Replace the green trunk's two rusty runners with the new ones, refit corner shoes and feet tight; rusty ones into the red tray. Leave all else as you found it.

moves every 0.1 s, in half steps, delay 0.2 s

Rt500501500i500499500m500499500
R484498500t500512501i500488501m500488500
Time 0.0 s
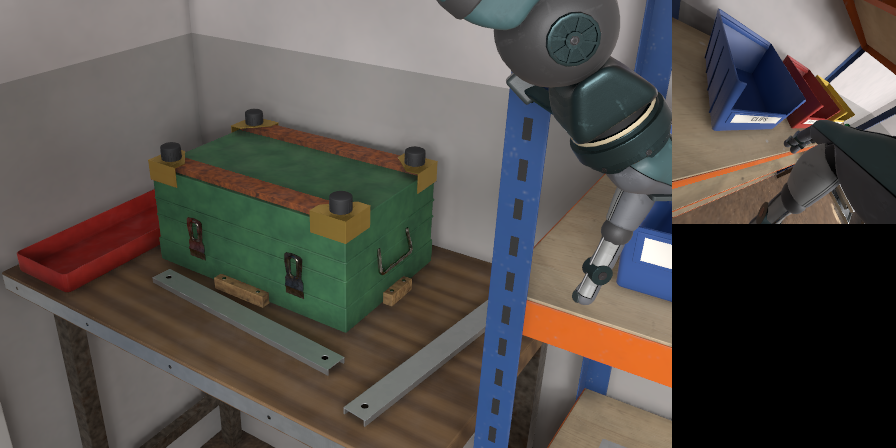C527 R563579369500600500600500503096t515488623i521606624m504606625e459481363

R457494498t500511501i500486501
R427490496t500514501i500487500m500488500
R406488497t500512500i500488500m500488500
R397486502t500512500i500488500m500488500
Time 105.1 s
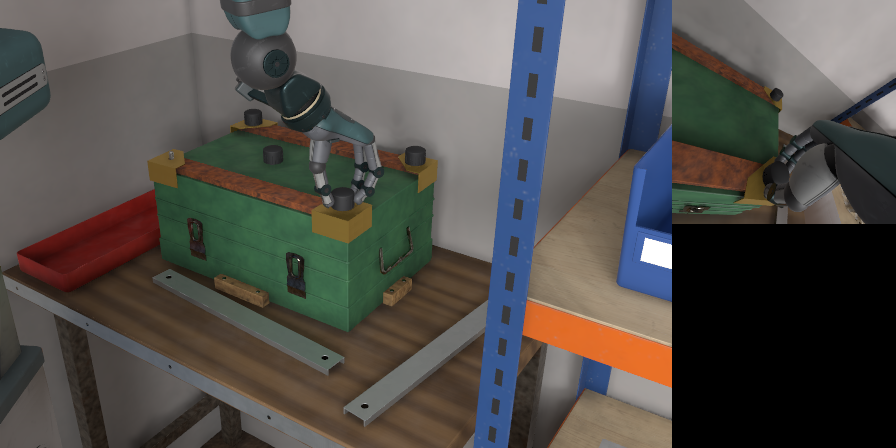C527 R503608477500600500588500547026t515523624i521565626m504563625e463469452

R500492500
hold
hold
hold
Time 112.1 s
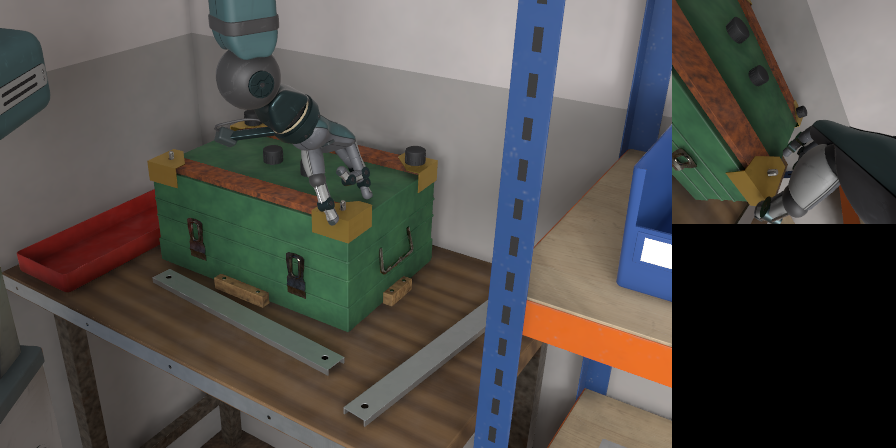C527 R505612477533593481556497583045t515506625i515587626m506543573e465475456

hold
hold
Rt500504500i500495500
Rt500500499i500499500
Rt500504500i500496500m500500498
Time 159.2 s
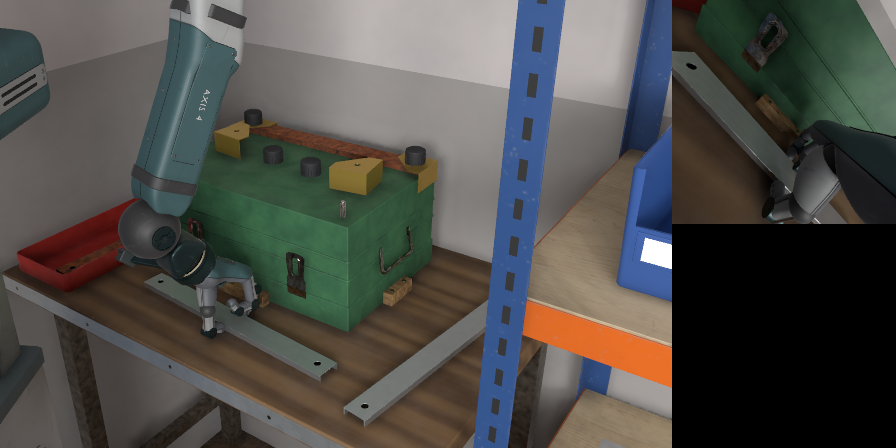C527 R462661474510599492564500576021t516520606i517570607m506544574e465525473

Rt501511497i502491496
Rt501509498m500500497
Rt501510498i502489497m500500497
Rm500500497
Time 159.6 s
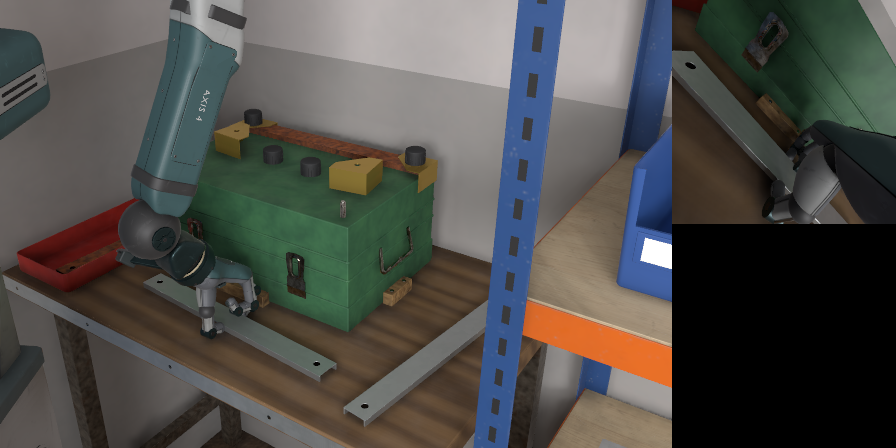C527 R462661474510599492564500576019t517522606i517569607m507544571e465525473

Rm500500497
Rm500500497
hold
Rm500500497
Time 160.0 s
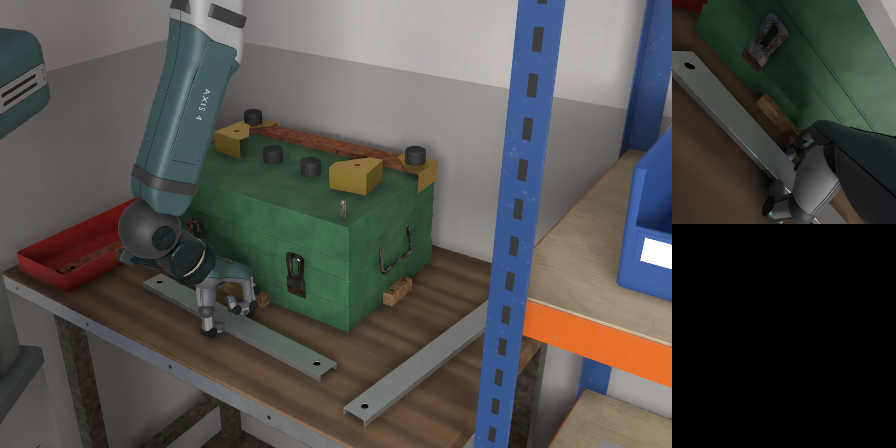C527 R462661474510599492564500576019t517523607i518569607m506544568e465525473

hold
hold
R500496500i501489496m500501498
R500490500
R500482500
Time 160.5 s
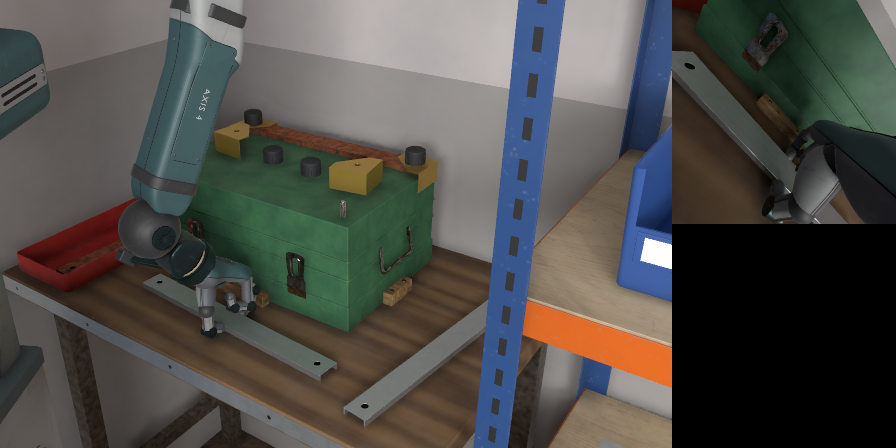C527 R462660474510599492564500576019t517523607i518569607m506544564e465525473

R500476500
R500460497
R500444494500502500500
R496444492
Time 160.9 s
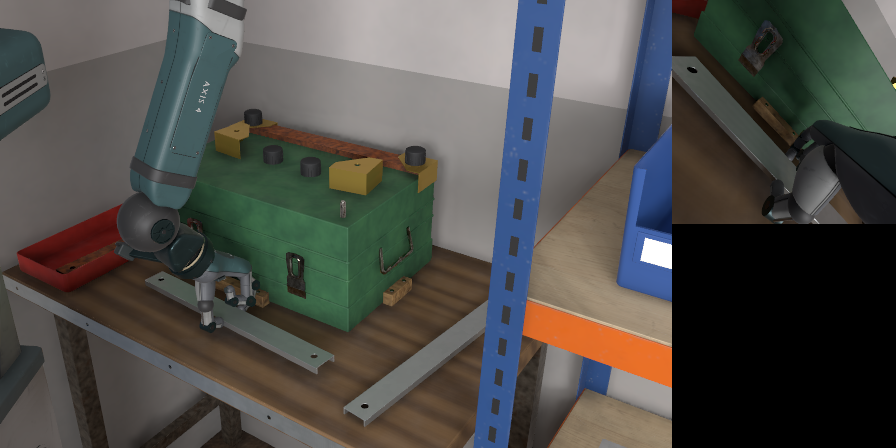C527 R462657474510599492564500576019t517523607i517569608m506545563e465520473

R497454495
R498474499
R500490500
hold
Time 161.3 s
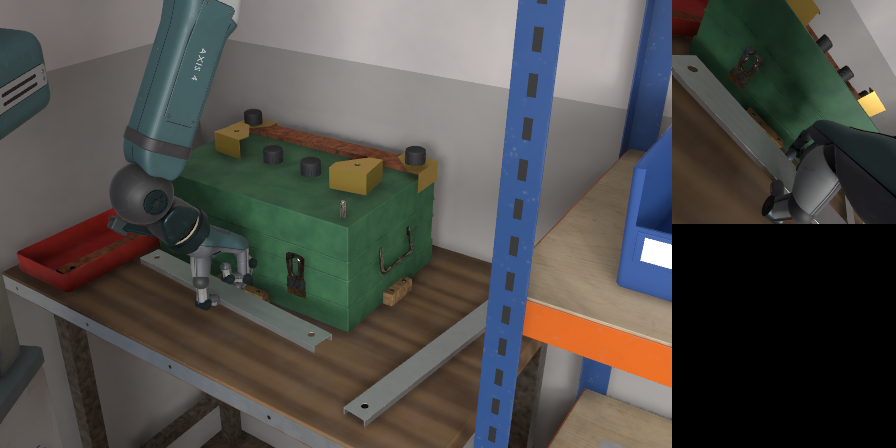C527 R461646472509599492565500576019t517523607i517569608m506545563e465511473

hold
R498472499
R496442499
R494414500500498500500
